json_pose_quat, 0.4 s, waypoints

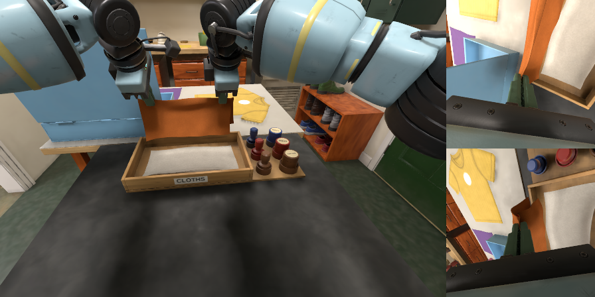R 723 -47 994, 52 0 -85, -85 -1 -52, 3. L 720 139 996, 52 0 -85, -85 -1 -52, 2. Base. Camera 246 -8 1176, 81 -7 -59, -9 -100 0
{"right": {"position": [0.723, -0.047, 0.994], "rotation": [0.192, -0.685, 0.676, -0.191], "gripper": 0.003}, "left": {"position": [0.720, 0.139, 0.996], "rotation": [0.191, -0.684, 0.678, -0.190], "gripper": 0.002}, "base": [0.000, 0.000, 0.000]}

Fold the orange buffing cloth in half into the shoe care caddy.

{"right": {"position": [0.725, -0.047, 0.994], "rotation": [0.195, -0.685, 0.675, -0.193], "gripper": 0.005}, "left": {"position": [0.721, 0.138, 0.995], "rotation": [0.194, -0.683, 0.678, -0.192], "gripper": 0.000}}
